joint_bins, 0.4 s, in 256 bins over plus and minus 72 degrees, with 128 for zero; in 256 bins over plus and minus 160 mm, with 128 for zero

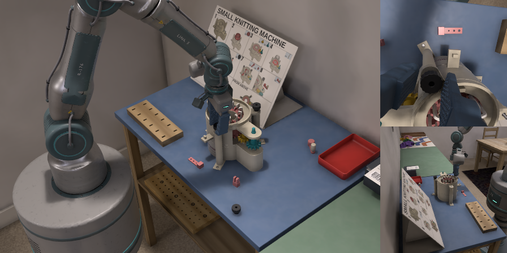R joints 22 16 123 15 42 -20, 439 -119 164, 5 17 -98, 24 95 18, 32. Torso joints 145. Base. Camera -309 -1098 1160, 43 64 -63, 79 -61 -8

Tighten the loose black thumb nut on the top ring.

124 132 122 112 141 54 91 128 128 128 128
